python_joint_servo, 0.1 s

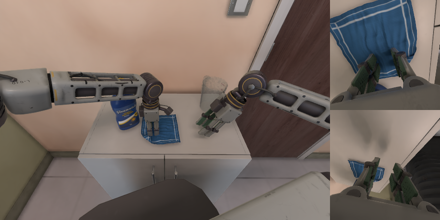R joints -44 76 42 134 -82 73 -40, 398 -303 88, 15 44 -89, -96 29 -1, 38. L joints 101 2 -112 82 104 -70 150, 517 -121 19, 0 0 -100, -97 26 0, 39. Torso joints 252. Camera 102 -30 542, 68 -24 -70, -33 -94 0
right.servo_j([-0.769, 1.335, 0.734, 2.345, -1.433, 1.266, -0.702])
right.gripper.move(0.038)
left.servo_j([1.760, 0.039, -1.963, 1.439, 1.819, -1.219, 2.626])
left.gripper.move(0.039)
torso.move(0.252)

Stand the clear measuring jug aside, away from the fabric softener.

right.servo_j([-0.694, 1.483, 0.608, 2.356, -1.445, 1.171, -0.601])
left.servo_j([1.758, 0.039, -1.965, 1.440, 1.817, -1.216, 2.625])
left.gripper.move(0.038)
